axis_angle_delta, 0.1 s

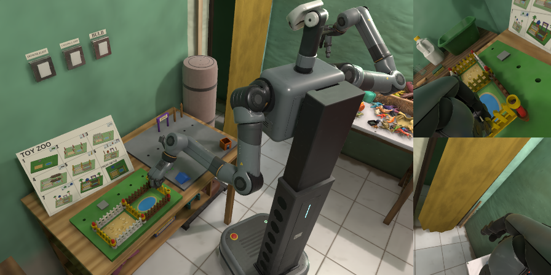R 359 -451 485, 0 -1 -100, 92 -39 0, 96, tips 17 -13 122, 29 106 123, 6 107 125, -18 107 121. L 224 529 97, 6 -1 -100, 36 -93 3, 0, tips 17 -39 123, 24 -54 125, 6 -53 124, -13 -42 57. Base. Camera -659 782 1107, 67 -38 -64, -47 -88 3

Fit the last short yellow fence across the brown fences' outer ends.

right position: 0.0 0.0 0.0; thumb: 0.0 0.0 0.0
left position: 0.1 0.0 -0.3; thumb: 0.3 -2.3 -1.0; index: -0.1 1.3 -0.5; middle: 0.0 1.1 -0.6; ring: 0.0 0.1 0.0
base: 0.0 0.0 0.0
